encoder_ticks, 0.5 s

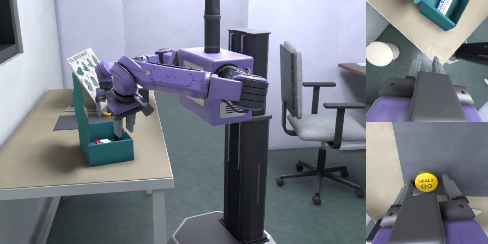R joints 112 99 63 117 -62 -106 -38, 381 -456 18, -1 0 -100, 100 1 -1, 77. L joints 115 70 77 101 -26 -104 -7, 484 282 180, -1 -42 -91, -94 -30 15, 32. Torso joints 592. Base. Camera 758 1451 585, -35 -88 -31, -93 38 -2
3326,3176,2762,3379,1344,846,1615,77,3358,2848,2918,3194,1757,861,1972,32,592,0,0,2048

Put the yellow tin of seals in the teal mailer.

3355,3173,2829,3385,1450,720,1685,51,3358,2850,2918,3194,1757,861,1971,32,592,0,0,2048
